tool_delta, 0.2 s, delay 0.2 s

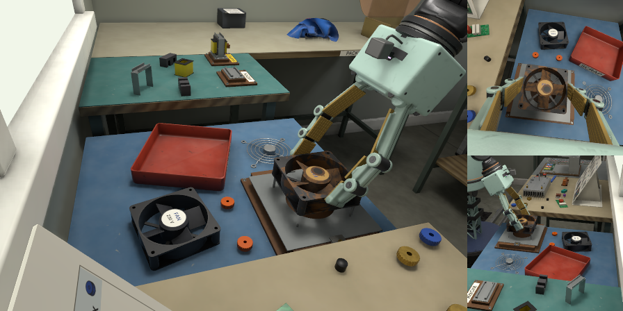R 166 317 424, -47 87 -14, -28 0 96, 118. Camera 413, 3 57 82, 100 -6 0

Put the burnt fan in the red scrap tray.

R510500482500500500495
